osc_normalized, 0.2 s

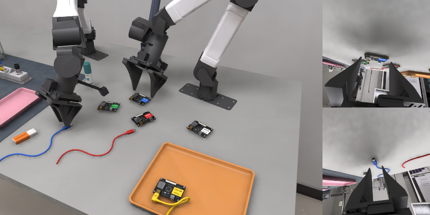R 454 34 29, 57 -7 -82, 12 99 0, 30. L 194 124 26, 67 -2 -75, 3 100 0, 75. Camera 781 602 531, -65 -45 -61, -57 82 0

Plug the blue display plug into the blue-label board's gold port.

[0.000, -0.006, -0.066, -0.005, -0.003, -0.006, 0.20, 0.009, 0.000, -0.049, 0.002, 0.001, 0.009, -1.00]
